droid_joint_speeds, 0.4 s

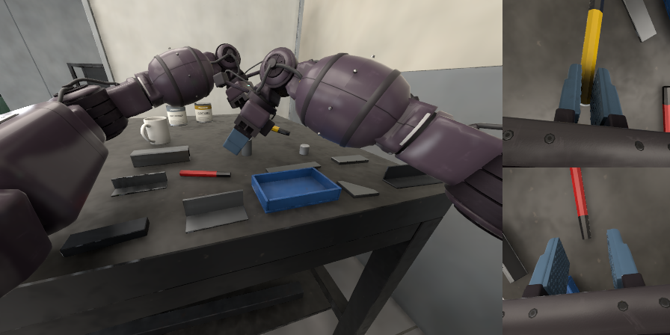R joints 130 17 -56 69 -75 81 -34, 643 270 90, -26 51 -82, 90 44 -1, 42. L joints 121 81 -61 78 -59 89 -51, 798 300 123, 8 -52 -85, -99 -13 -1, 14. Torso joints 81. Head 30 26. Camera 332 46 215, 78 45 -45, 50 -87 0

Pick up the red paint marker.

[-0.13, -0.09, -0.08, 0.07, -0.10, -0.18, -0.01, 0.55, 0.00, 0.00, 0.00, 0.00, 0.00, 0.00, 0.00, 1.00, 0.000, 0.00, 0.00]
